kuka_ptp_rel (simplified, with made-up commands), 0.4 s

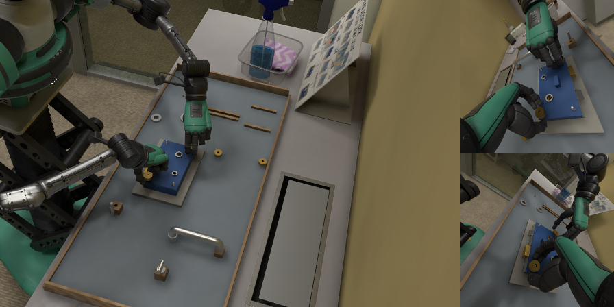R joints 49 55 -63 118 76 -56 -26, 390 -81 820, 0 -1 -100, 21 98 -1, 31, tips 15 24 124, 24 69 125, 6 70 126, -10 41 65, -22 39 59. L joints 50 45 -58 106 70 -58 -20, 462 68 821, 0 -1 -100, -38 93 0, 30, tips 15 -24 125, 24 -69 125, 6 -69 125, -10 -40 65, -22 -39 59. Torso joints 246. Base. Camera 766 -883 1838, -13 68 -72, 96 27 8

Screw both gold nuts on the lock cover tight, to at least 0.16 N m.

R: PTP_REL {A1 7.87, A2 -12.48, A3 -2.36, A4 -17.24, A5 17.47, A6 -24.09, A7 -44.30}
R: GRIP(30.5)
R: SET_ring({ring_x 0.0, ring_y -1.0, ring_z 0.6})
L: PTP_REL {A1 -0.08, A2 0.07, A3 -0.01, A4 0.08, A5 -0.06, A6 0.07, A7 0.02}
L: GRIP(30.2)
